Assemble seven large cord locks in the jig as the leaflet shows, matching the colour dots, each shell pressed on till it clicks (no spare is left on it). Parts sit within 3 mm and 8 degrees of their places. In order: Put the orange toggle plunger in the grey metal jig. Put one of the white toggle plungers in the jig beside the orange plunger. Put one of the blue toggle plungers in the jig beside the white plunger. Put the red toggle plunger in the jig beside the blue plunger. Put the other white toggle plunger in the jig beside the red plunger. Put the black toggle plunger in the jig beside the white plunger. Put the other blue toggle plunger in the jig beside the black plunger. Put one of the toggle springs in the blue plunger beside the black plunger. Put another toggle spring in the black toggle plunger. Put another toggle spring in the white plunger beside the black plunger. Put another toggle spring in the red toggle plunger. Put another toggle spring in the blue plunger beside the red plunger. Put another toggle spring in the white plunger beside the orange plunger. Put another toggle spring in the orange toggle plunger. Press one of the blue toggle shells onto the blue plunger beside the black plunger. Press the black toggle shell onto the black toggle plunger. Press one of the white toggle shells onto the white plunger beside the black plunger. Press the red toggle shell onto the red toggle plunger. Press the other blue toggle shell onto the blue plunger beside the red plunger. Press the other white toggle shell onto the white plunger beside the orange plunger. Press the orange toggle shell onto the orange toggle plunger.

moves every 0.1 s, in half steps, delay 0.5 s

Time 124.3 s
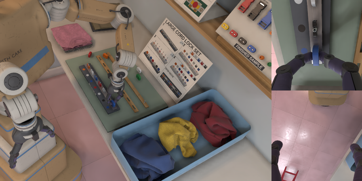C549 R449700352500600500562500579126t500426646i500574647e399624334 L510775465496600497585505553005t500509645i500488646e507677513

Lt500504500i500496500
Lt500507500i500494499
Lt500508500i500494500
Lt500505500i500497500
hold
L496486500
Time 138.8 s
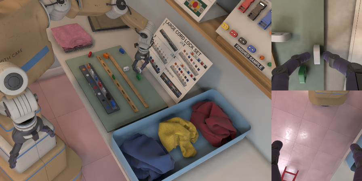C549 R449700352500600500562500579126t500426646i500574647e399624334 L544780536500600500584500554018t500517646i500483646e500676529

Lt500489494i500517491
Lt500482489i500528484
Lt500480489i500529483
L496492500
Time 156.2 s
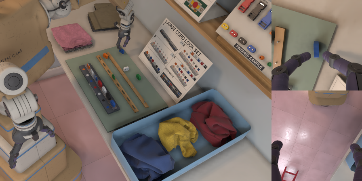C549 R449700352500600500562500579126t500426646i500574647e399624334 L516773575500600500564500577022t500519646i500481646e484661548

L497518499
L497512499
L497504499
hold
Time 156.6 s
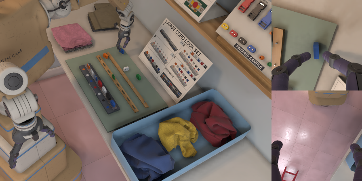C549 R449700352500600500562500579126t500426646i500574647e399624334 L516776575500600500565500576022t500519646i500481646e485664547

hold
Lt500496500i500504500
hold
Li500504500
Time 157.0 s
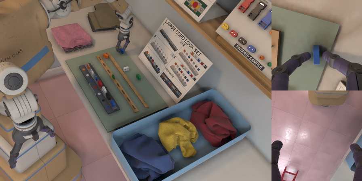C549 R449700352500600500562500579126t500426646i500574647e399624334 L516780575500600500565500576022t500519646i500481646e486667546

Lt500496500i500504500
Li500504500
Lt500496500i500504500
Lt500496500i500504500
Lt500497499i500506498
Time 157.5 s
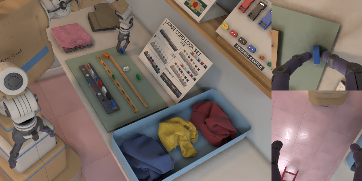C549 R449700352500600500562500579126t500426646i500574647e399624334 L516780575500600500565500576015t500516645i500484646e486667546

Lt500489495i500518492
Lt500482490i500528484
L497490499t500481490i500529483
L496468498t500480490i500529483
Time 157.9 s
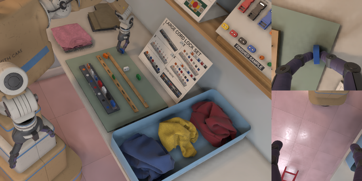C549 R449700352500600500562500579126t500426646i500574647e399624334 L516780575500600500565500576008t500512646i500487647e486667546

L495446492500502500500
L481436467500504500500t500481490
L467444441500506500500
L457460418500510500500
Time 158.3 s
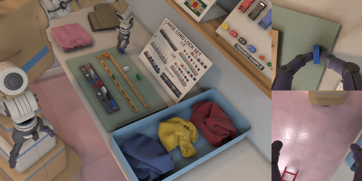C549 R449700352500600500562500579126t500426646i500574647e399624334 L516779575500600500565500576005t500511645i500489646e486666546

L451480405498512501500e473468513
L451494401498514501500e478480510
L450498399498514501500
L449498398498516501500
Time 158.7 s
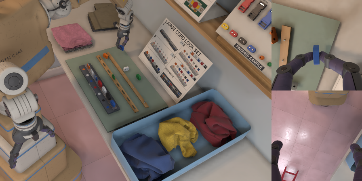C549 R449700352500600500562500579126t500426646i500574647e399624334 L513768569501600500567499574005t500510645i500489646e480654551

L450496399498516501500
L450496399498516501500
L450498404498514501500
L448498400498514501500
